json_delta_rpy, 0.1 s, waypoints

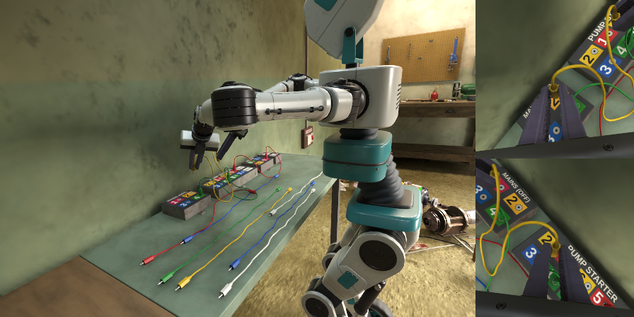R 568 107 172, 51 29 -81, 64 -75 14, 13. L 570 265 174, 57 -28 -77, -64 -74 -20, 13. Base. Camera -111 942 450, 55 -79 -27, -83 -56 -7

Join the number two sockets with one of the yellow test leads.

{"right": {"position": {"x": 30.8, "y": 2.8, "z": -1.1}, "rotation": {"roll": 7.6, "pitch": -1.9, "yaw": -0.1}, "grip": 0.00}, "left": {"position": {"x": 29.5, "y": -4.7, "z": -0.1}, "rotation": {"roll": -8.2, "pitch": 1.2, "yaw": -0.1}, "grip": 0.00}, "base": {"forward": 0.0, "left": 0.1, "turn_left": 0.0}}
